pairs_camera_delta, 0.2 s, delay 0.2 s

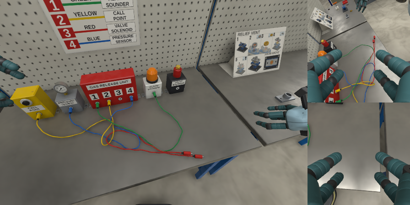R 417 49 484, -23 2 97, 94 -25 22, 50, tips 19 -33 131, 19 33 131, -19 34 131, -19 -34 131. L -304 -37 272, 87 17 46, 1 93 -36, 51, tips 19 33 131, 19 -33 131, -19 -33 131, -19 33 131. Base. Head 0 48. Camera 1458, 0 -67 -74

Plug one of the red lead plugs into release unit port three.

R: position x=+0 y=+0 z=+0 grip=+1 thumb thumb_x=+0 thumb_y=+0 thumb_z=+0 index index_x=+0 index_y=+0 index_z=+0 middle middle_x=+0 middle_y=+0 middle_z=+0 ring ring_x=+0 ring_y=-1 ring_z=+0 | L: position x=+57 y=-24 z=+5 rotation rx=-16.0 ry=+21.0 rz=-11.8 grip=+1 thumb thumb_x=+0 thumb_y=+0 thumb_z=+0 index index_x=+0 index_y=+0 index_z=+0 middle middle_x=+0 middle_y=+0 middle_z=+0 ring ring_x=+0 ring_y=+0 ring_z=+0 | base forward=+0 left=+0 turn_left=+0.0
